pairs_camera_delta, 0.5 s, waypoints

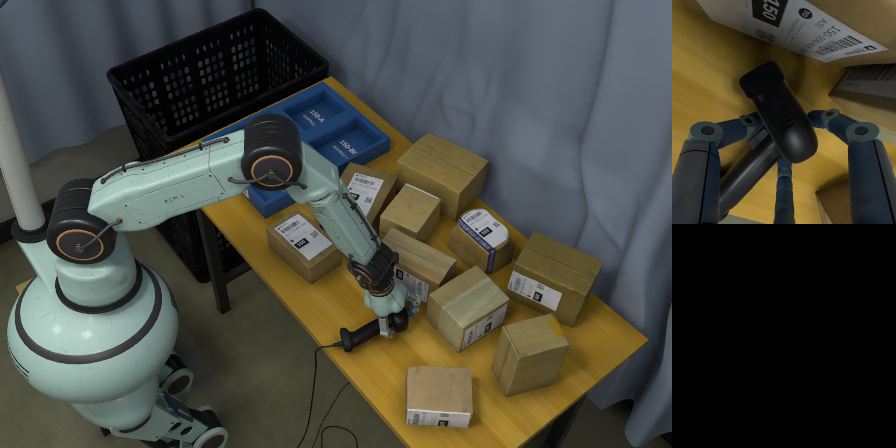R 132 211 1711, 25 54 80, 67 50 -54, 50, tips 0 -31 146, 31 19 147, -27 17 147. Base. Camera 1467, -1 -65 -76

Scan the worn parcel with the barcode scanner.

position x=+0 y=+1 z=+1 rotation rx=+0.4 ry=+0.2 rz=-0.2 grip=+2 thumb thumb_x=+0 thumb_y=-2 thumb_z=+0 index index_x=+2 index_y=+1 index_z=+0 middle middle_x=-2 middle_y=+1 middle_z=+0 | base forward=+0 left=+0 turn_left=+0.0
